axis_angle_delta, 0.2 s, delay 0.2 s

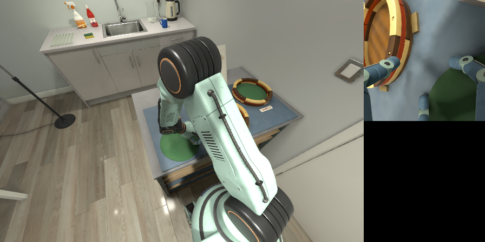R 377 -64 43, 0 -72 -70, 0 70 -72, 83, tips 0 -50 146, 43 24 147, -43 24 147. Base. Head -22 53. Camera 38 182 696, 56 -23 -80, -37 -93 0

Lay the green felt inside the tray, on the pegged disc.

position: 0.0 5.1 0.0; rotation: 0.85 0.49 -0.20 0.2; gripper: 8.4; thumb: 0.0 0.0 0.0; index: 0.0 0.3 0.0; middle: 0.0 0.3 0.1
base: 0.0 0.0 0.0
